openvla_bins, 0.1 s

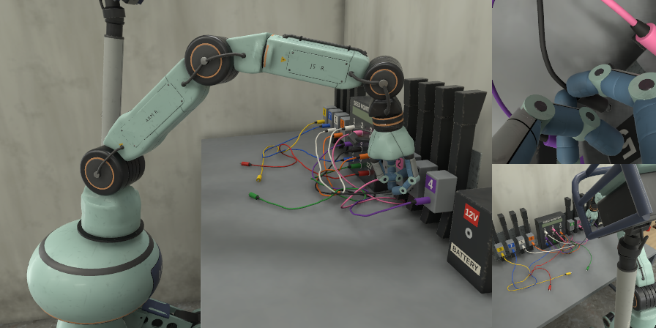R 325 59 840, 24 90 37, 95 -29 10, 14, tips 0 28 102, 8 -2 135, -8 -3 135. Base. Camera 447, -6 -94 -33

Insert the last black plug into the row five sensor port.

128 128 128 128 128 128 26 128 128 128 128 128 128 128 128 128 128 128 128
